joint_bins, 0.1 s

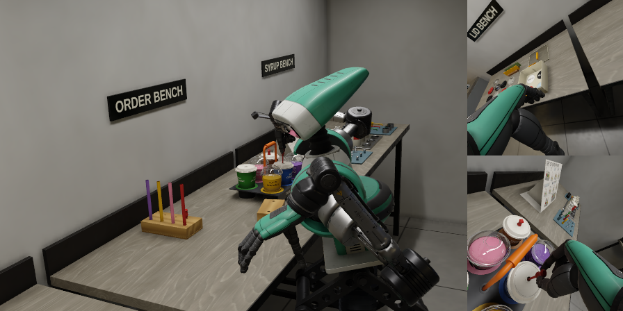R joints 84 129 -64 113 -114 97 -91, 218 -670 195, -2 -2 -100, -27 -96 3, 2, tips 15 34 124, 16 59 126, 7 44 71, -10 41 63, -21 40 56. L joints -44 46 113 121 103 -106 -11, 196 521 260, 0 0 -100, -100 0 0, 96, tips 15 12 123, 21 -106 124, 4 -106 125, -13 -107 122, -28 -104 102. Torso joints 175. Base. Camera 132 1493 751, 13 -96 -26, -99 -12 -5

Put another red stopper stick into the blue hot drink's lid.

127 129 124 130 127 124 131 0 128 128 128 128 128 128 128 128 128 128 128 128 128 128 128 128 128 128 128 128 128 128 255 128 128 128 128 128 128 128 128 128 128 128 128 128 128 128 128 128 128 128
